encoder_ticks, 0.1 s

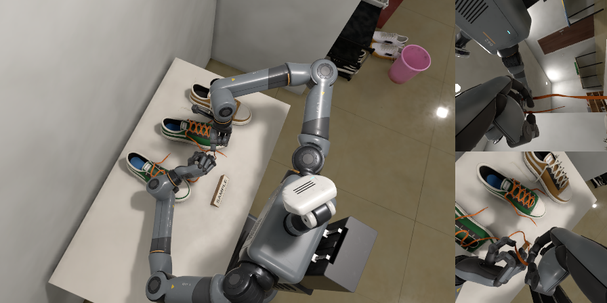R joints 78 92 -74 120 -62 83 -57, 384 -140 264, -24 74 -62, 0 -64 -77, 0, tips 17 39 108, 24 50 110, 6 45 63, -14 43 56. L joints 42 34 -70 88 -11 63 2, 411 -141 202, 9 -99 -7, 86 11 -50, 3, tips 17 -33 107, 25 -61 109, 6 -44 75, -13 -40 67. Torso joints 657. Base. Camera 238 274 1452, 8 -35 -93, -86 -50 11
2938,3096,1205,3416,1347,2991,1399,0,17,39,108,24,50,110,6,45,63,-14,43,56,2531,2436,1255,3047,1919,2760,2065,3,17,-33,107,25,-61,109,6,-44,75,-13,-40,67,657,0,0,2048

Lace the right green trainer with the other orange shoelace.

2939,3096,1205,3417,1347,2991,1399,0,19,46,104,24,44,105,6,45,63,-13,43,56,2531,2436,1255,3047,1919,2760,2065,0,17,-38,107,24,-56,109,6,-44,75,-13,-40,66,657,0,0,2048
